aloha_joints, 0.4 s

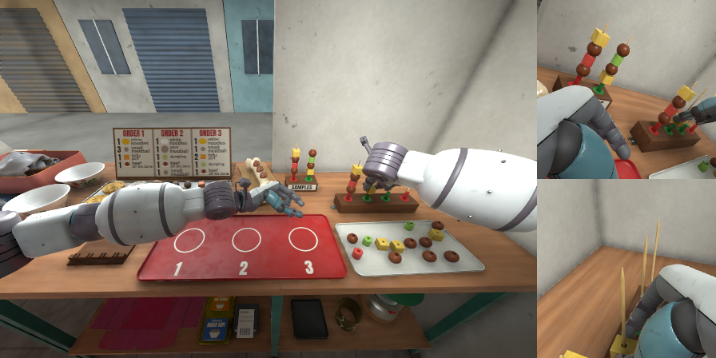R joints 116 50 -89 108 40 -93 141, 839 -276 108, 48 15 -86, 28 -96 -1, 8, tips 23 38 153, 24 78 154, 9 56 79. L joints 94 56 -78 121 49 -22 100, 680 -5 107, -7 -89 -44, -100 6 3, 16, tips 21 -32 153, 23 -83 155, 8 -54 92. Torso joints 379. Base. Head 10 34. Camera 241 15 507, 82 14 -56, 17 -98 0
[1.643, 0.976, -1.356, 2.103, 0.849, -0.386, 1.741, 0.13, 0.021, -0.032, 0.153, 0.023, -0.083, 0.155, 0.008, -0.054, 0.092, 2.023, 0.876, -1.557, 1.878, 0.701, -1.630, 2.461, 0.07, 0.023, 0.038, 0.153, 0.024, 0.078, 0.154, 0.009, 0.056, 0.079, 0.379, 0.000, 0.000, 0.000, 0.174, 0.592]

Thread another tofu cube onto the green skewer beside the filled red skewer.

[1.644, 0.975, -1.357, 2.103, 0.850, -0.386, 1.740, 0.13, 0.021, -0.033, 0.153, 0.023, -0.082, 0.155, 0.008, -0.054, 0.092, 2.022, 0.874, -1.556, 1.875, 0.702, -1.629, 2.459, 0.08, 0.023, 0.038, 0.153, 0.024, 0.079, 0.154, 0.009, 0.056, 0.078, 0.379, 0.000, 0.000, 0.000, 0.173, 0.592]
